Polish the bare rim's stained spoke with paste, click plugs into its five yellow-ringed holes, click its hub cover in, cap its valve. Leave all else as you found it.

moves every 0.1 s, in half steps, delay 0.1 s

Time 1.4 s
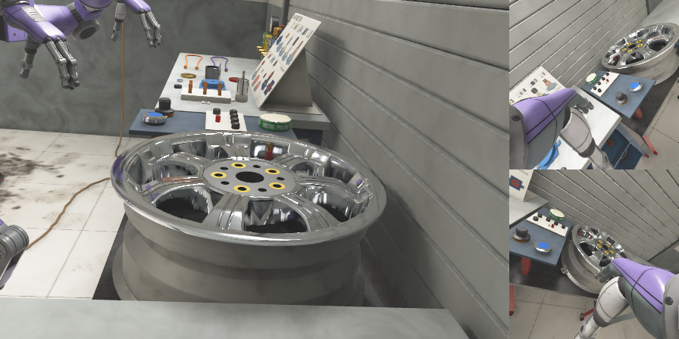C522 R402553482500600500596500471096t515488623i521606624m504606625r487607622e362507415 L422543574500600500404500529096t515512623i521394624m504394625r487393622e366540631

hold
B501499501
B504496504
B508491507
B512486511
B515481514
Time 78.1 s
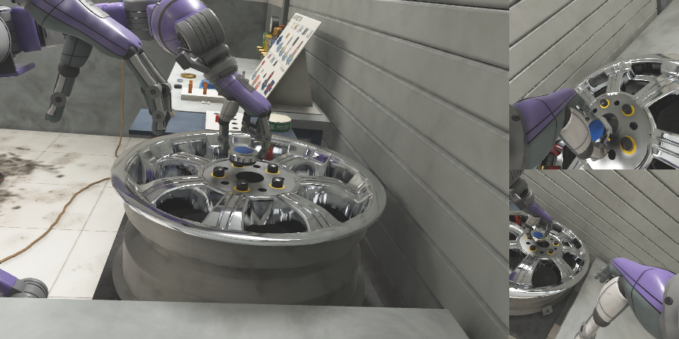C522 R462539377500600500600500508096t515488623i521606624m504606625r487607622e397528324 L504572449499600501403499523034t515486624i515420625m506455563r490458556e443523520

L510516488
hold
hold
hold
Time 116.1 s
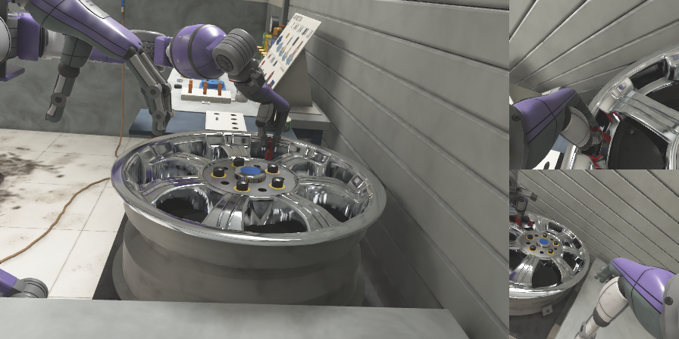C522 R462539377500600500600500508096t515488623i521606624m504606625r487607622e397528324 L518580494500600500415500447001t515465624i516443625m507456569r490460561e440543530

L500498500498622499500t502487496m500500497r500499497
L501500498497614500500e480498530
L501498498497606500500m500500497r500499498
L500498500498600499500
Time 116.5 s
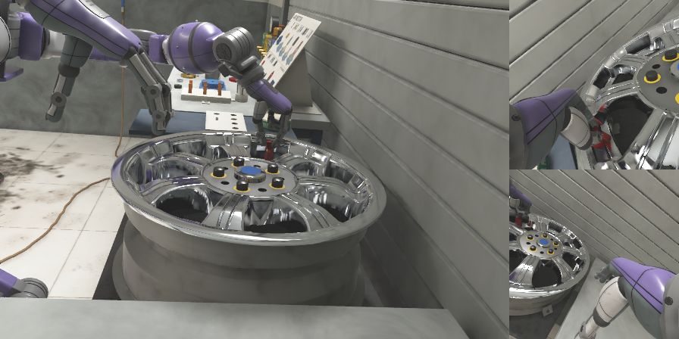C522 R462539377500600500600500508096t515488623i521606624m504606625r487607622e397528324 L518580494499600501404499528001t515465624i516443625m507456566r490459558e433544541

L498500499498604499500t501488496m500500497r500499499
L500498497498598499500
L498498496498566499500
Lm500499500r500499499
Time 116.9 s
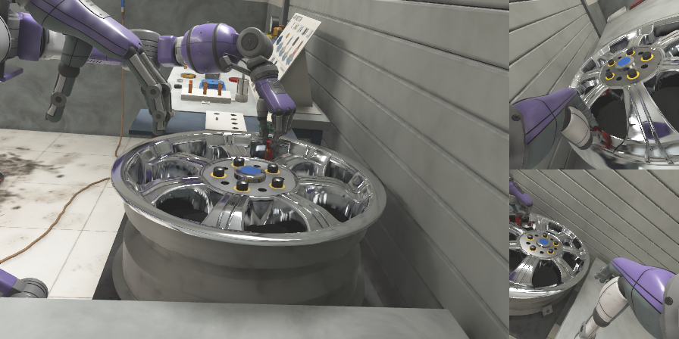C522 R462539377500600500600500508096t515488623i521606624m504606625r487607622e397528324 L518580493500600500445500584001t516465624i516442625m507456563r490458556e437544534

L498498499
hold
Lt501491497i501508497
Lt500497499i500503499
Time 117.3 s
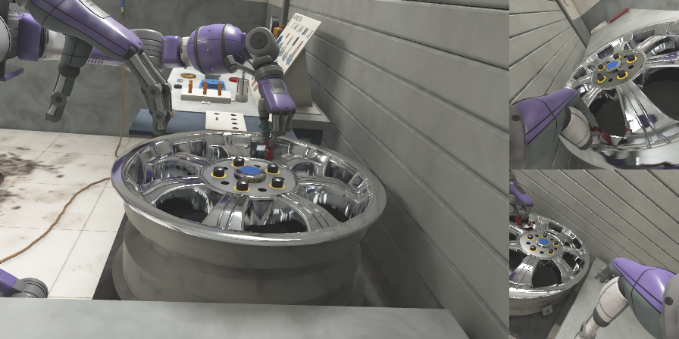C522 R462539377500600500600500508096t515488623i521606624m504606625r487607622e397528324 L518580493500600499455501589001t515465624i516443625m507455563r490457556e439543531

L500496500t500501500i500499500
L500496500502502501500t500501500i500499500
L500498500502494501500t500501500i500498500
L500500500500460500500t500501500
L500502503500420500500e463504563
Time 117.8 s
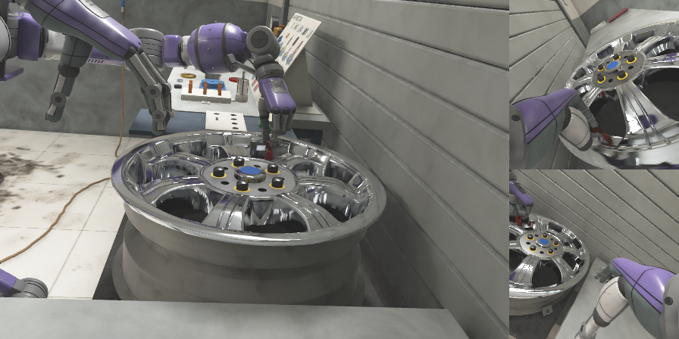C522 R462539377500600500600500508096t515488623i521606624m504606625r487607622e397528324 L518580493500600500454500589005t515468624i516441625m507455563r490457556e439543531

L499502502500402500500
L499500502500400500500i500499500m500500502r500501503
L500498500498398499500t500501500r500502504
L500500500498392499500i499499500r500502504
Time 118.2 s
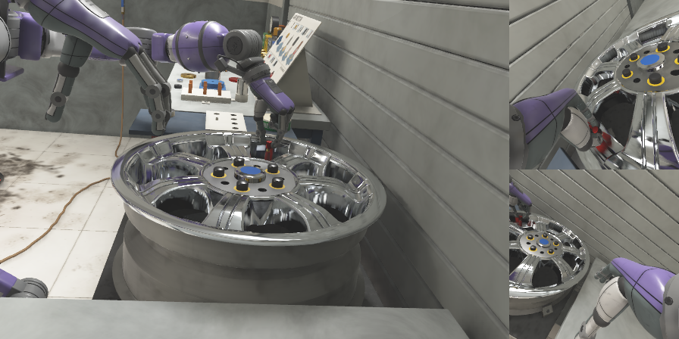C522 R462539377500600500600500508096t515488623i521606624m504606625r487607622e397528324 L518580494500600501411499546006t515468624i516440625m507455564r490457556e433543541

L501500498500388500500i499499500m500502504r500501505
L503500500500382500500i499498500m500501504r500501505
L502498501500382500500r500500505
L499500502501418498500m500502504r500500503
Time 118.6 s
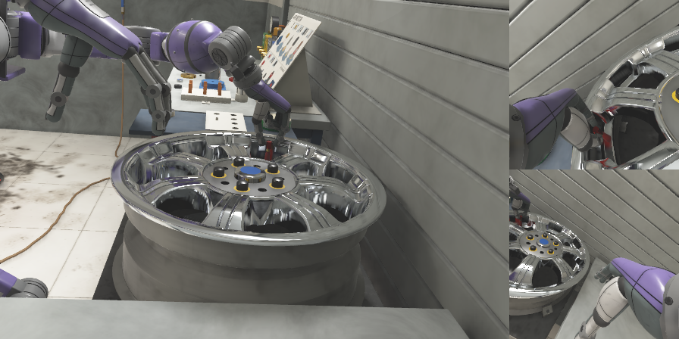C522 R462539377500600500600500508096t515488623i521606624m504606625r487607622e397528324 L518580494500600500405500469007t515469624i515438625m507456568r490460563e437541535

Lm499502504
L500502503502492501500
Li500499501m500499502
hold
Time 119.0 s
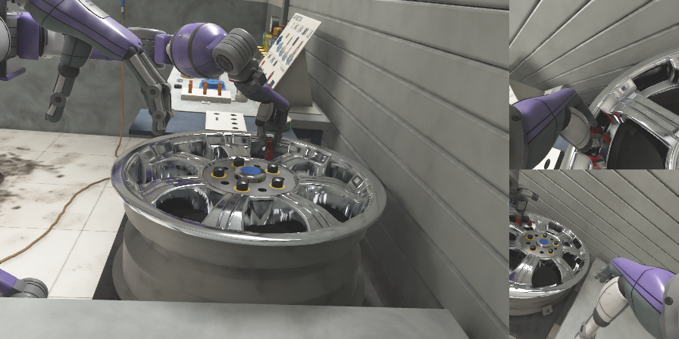C522 R462539377500600500600500508096t515488623i521606624m504606625r487607622e397528324 L518579494501600500422501438005t515469624i515438625m506458572r490460566e441541528

L499502502t501499500i500499501m500499502
Lt500496500i500504500
hold
L500502500t500496500i500505500
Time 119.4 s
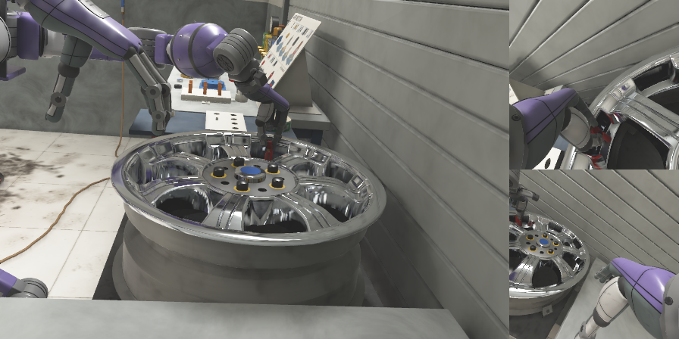C522 R462539377500600500600500508096t515488623i521606624m504606625r487607622e397528324 L518580494500600500422500437004t515468624i516439626m506457574r490460566e441541527

Lt500497499i500503499
Lt501492497i501507497m500500498r500500498
Lt501488496i502512495m500500497r500500497
Li502511496m500500497
L500500500500506500500t501488496i502511496m500500497r500500497
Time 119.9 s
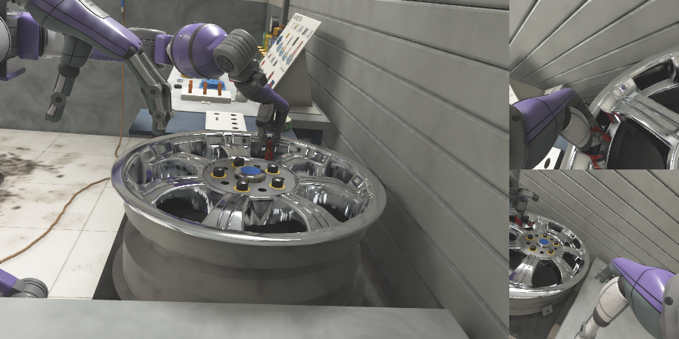C522 R462539377500600500600500508096t515488623i521606624m504606625r487607622e397528324 L518580494500600500422500437001t515466624i516443625m506457572r490460563e441541527

L501500498500546500500m500500497r500500497
L501500498499590502500m500500497
L500500500499614502500m500500497r500499497e461502569
L501500498498618499500
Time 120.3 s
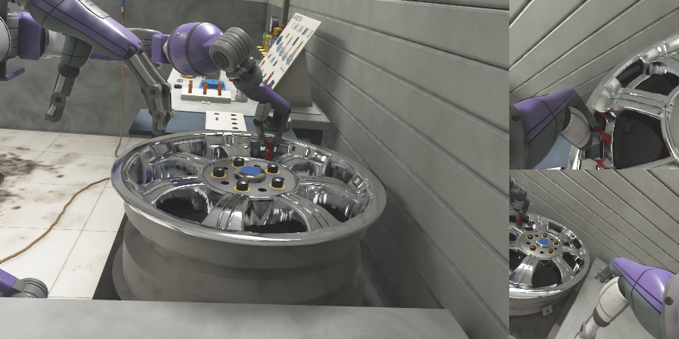C522 R462539377500600500600500508096t515488623i521606624m504606625r487607622e397528324 L518580494499600500403499474001t515465624i516443625m506457568r490460560e437542534

L500500497498614499500m500500497r500499497e477500533
L498500499498606499500
L500498500498602499500i502512496m500500497r500499498
L500500500500602500500
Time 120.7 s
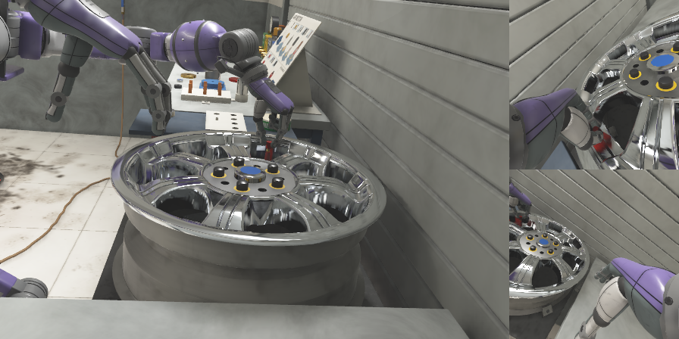C522 R462539377500600500600500508096t515488623i521606624m504606625r487607622e397528324 L518580493500600500413500550000t518465623i516442625m507456565r490458557e433542541

L501500498500600500500
L500500497498570499500t496490497i502513495m500499499r500499500
L498498499
Lt494489497i502511496m500499499
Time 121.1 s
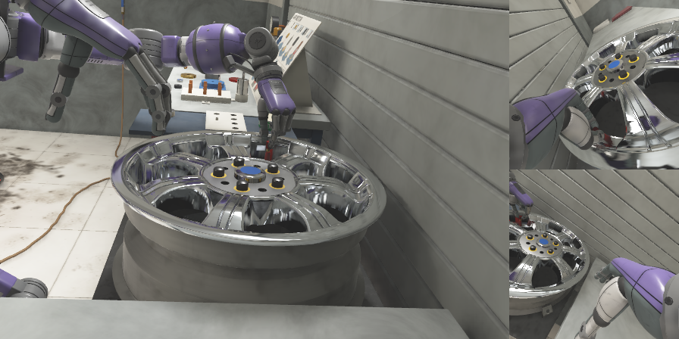C522 R462539377500600500600500508096t515488623i521606624m504606625r487607622e397528324 L518580493500600499454501589000t520465624i516444625m507456563r490457556e438543532

hold
Lt495491497i502509497
Lt498496499i500504499
L503498503503500500500t501500500i499500500
Lt501501500i500499500
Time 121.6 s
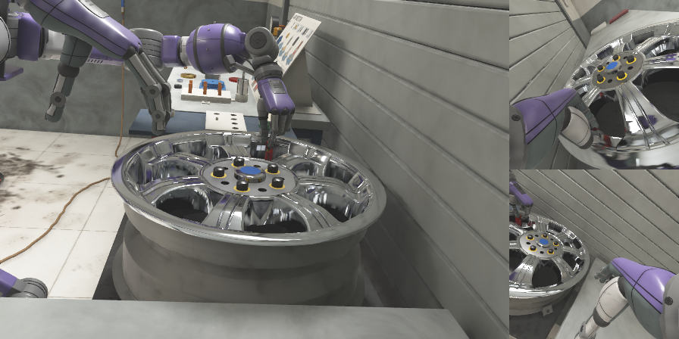C522 R462539377500600500600500508096t515488623i521606624m504606625r487607622e397528324 L517580493500600499455501589001t519465624i516443625m507455563r490457556e439543531

Lt500502500i500499500
L502496501
L502492501500498500500i500500499
L499486502500466500500
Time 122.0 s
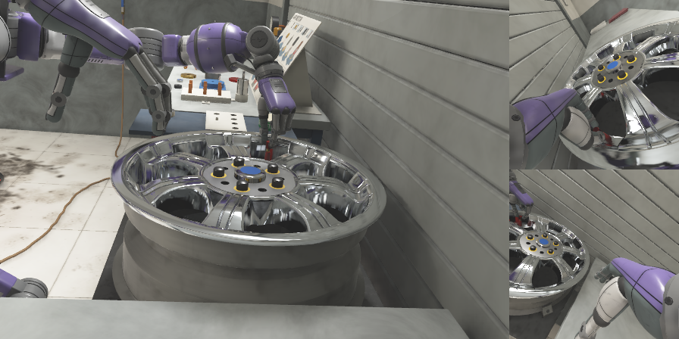C522 R462539377500600500600500508096t515488623i521606624m504606625r487607622e397528324 L518579493500600500455500589004t520467624i516441625m507455563r490457556e439543531

L499482502502428501500e468492557
L497484503500404500500e466484560
L498490499500398500500t499499500i500499501m500500502r500501501e478488536
L498498499498404499500t497500500i499497501m500502504r500501505e492516509
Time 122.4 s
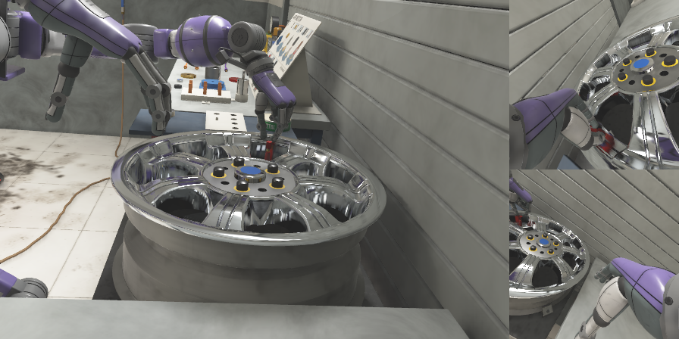C522 R462539377500600500600500508096t515488623i521606624m504606625r487607622e397528324 L518576494500600501418500557004t519468624i516442624m507455563r490457556e434541539

L501498498498432499500t497501500m500501507r500503507
L502500501498470499500t497501500m500500504r500502507
Li500499500m500500502r500501505
Lm500500502
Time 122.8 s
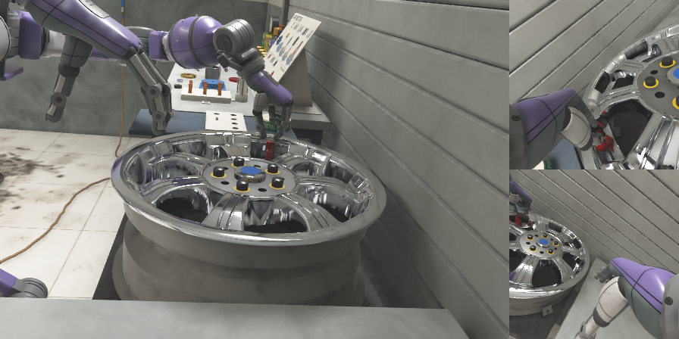C522 R462539377500600500600500508096t515488623i521606624m504606625r487607622e397528324 L518576494500600500402500521005t516468624i515439625m507456569r490460564e433543540

L500500500500498500500t499498500i500502500m499500506
L500500500500478500500t499495500i500504500r500500501
L500500500500456500500t500495500i501505500
L501498498500442500500t500495500i500505500m500500501
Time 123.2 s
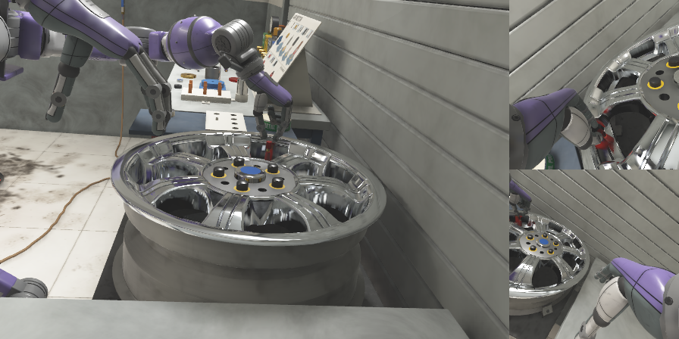C522 R462539377500600500600500508096t515488623i521606624m504606625r487607622e397528324 L518576494500600500401500511001t515465624i516441625m506456574r490460566e433543540

L500498500500438500500t500496500i500505500
L498500499500438500500t500496500i500505500
L500504500500442500500t500496500i501505500
L500508500500460500500t501497499i501504499
